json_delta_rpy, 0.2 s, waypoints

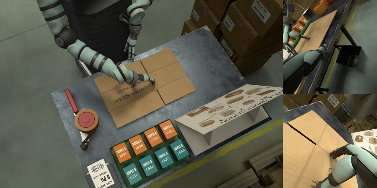R 504 -59 823, 2 2 -100, 40 92 3, 81, tips 13 -11 103, 18 89 104, 4 90 105. L 289 26 802, -7 5 -100, -78 62 9, 23, tips 47 -87 63, 22 -118 84, 3 -128 86. Base. Camera 948 -412 2092, -29 23 -93, 58 82 2

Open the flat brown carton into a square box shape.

{"right": {"position": {"x": -1.2, "y": -0.6, "z": -8.8}, "rotation": {"roll": -1.4, "pitch": 1.2, "yaw": 0.1}, "thumb": {"thumb_x": -0.1, "thumb_y": 0.6, "thumb_z": 0.2}, "index": {"index_x": 0.0, "index_y": -0.1, "index_z": 0.0}, "middle": {"middle_x": 0.4, "middle_y": 0.3, "middle_z": 1.3}}, "left": {"position": {"x": 7.1, "y": -0.5, "z": 2.9}, "rotation": {"roll": -0.1, "pitch": 0.1, "yaw": 0.0}, "thumb": {"thumb_x": -0.4, "thumb_y": 0.4, "thumb_z": 0.0}, "index": {"index_x": 0.6, "index_y": -1.9, "index_z": -2.2}, "middle": {"middle_x": 0.1, "middle_y": 0.0, "middle_z": -0.1}}, "base": {"forward": 0.0, "left": 0.1, "turn_left": 0.0}}
